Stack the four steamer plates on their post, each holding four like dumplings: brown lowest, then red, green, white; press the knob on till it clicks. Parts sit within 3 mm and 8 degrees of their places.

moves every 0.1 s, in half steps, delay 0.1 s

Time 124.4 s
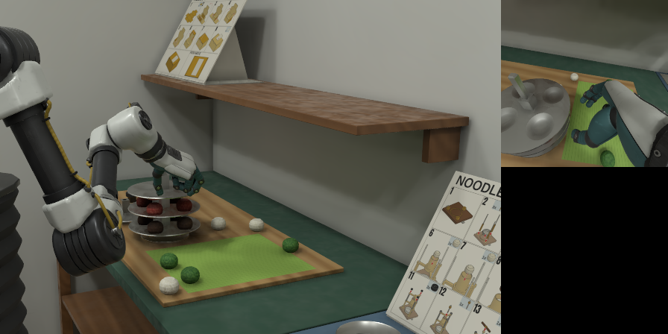C512 R462590610489589544597500525053t515513624i524581626m506580625r490540564l479539559e434586513

R526542404468522494500
R526542404468522496500r500501501
R526542404468522496500
R524544404468522496500
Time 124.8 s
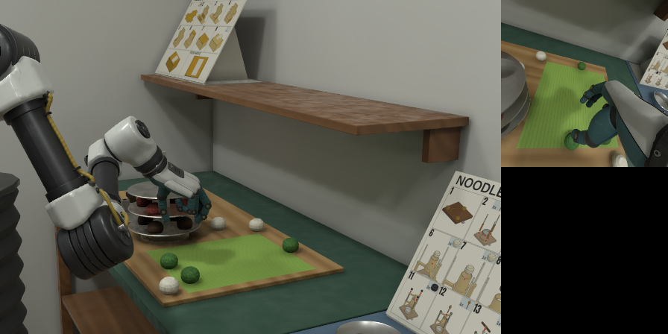C512 R468599589497597524600500510053t515513624i524580626m506580625r490540566l479539560e440581501

R522542408468520498500
R519538421472518498500
R516528439478514499500
R508514467486508501500
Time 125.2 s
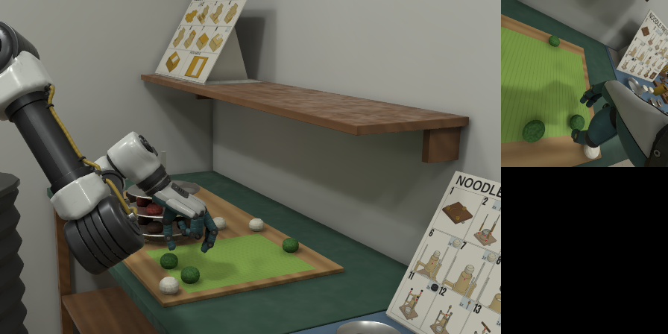C512 R472608570501600504600500496053t515513624i524580626m506580625r490540566l479539560e445575490

R501502490
hold
hold
hold
